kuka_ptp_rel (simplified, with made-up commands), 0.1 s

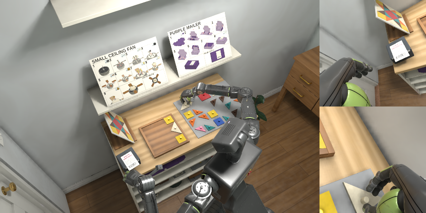R joints 83 56 -91 82 78 -46 15, 597 -325 872, -1 0 -100, 97 26 -1, 22, tips 15 29 124, 24 65 125, 7 65 125, -10 40 66, -21 39 60. L joints 88 100 -45 125 99 -92 28, 310 399 1124, -1 -1 -100, -100 0 1, 96, tips 15 12 123, 21 -106 124, 4 -106 125, -13 -107 122, -28 -104 102. Torso joints 376. Base. Camera -173 638 2400, 46 -41 -79, -72 -70 -5

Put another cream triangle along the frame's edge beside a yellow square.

R: PTP_REL {A1 -0.57, A2 -0.21, A3 -0.05, A4 -0.37, A5 -0.21, A6 0.59, A7 -0.03}
R: GRIP(13.1)
